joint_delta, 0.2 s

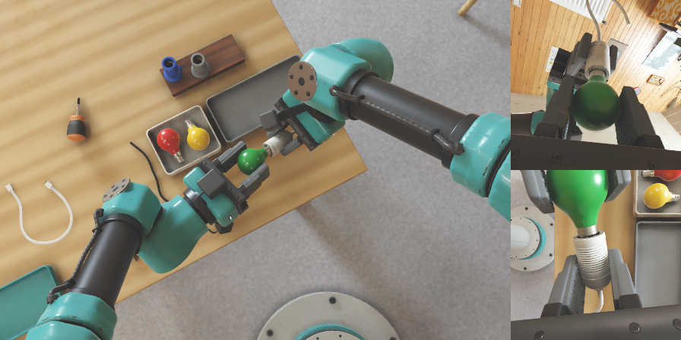R joints -16 44 85 19 56 -102, 643 -27 174, -13 56 -82, 96 29 4, 27. L joints 1 41 103 93 58 -135, 621 43 195, 36 -93 -9, 90 37 -23, 44. Camera 491 86 964, 15 -6 -99, -36 -93 0

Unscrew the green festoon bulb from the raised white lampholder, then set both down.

R500500499501502498473 L498493514528477590492
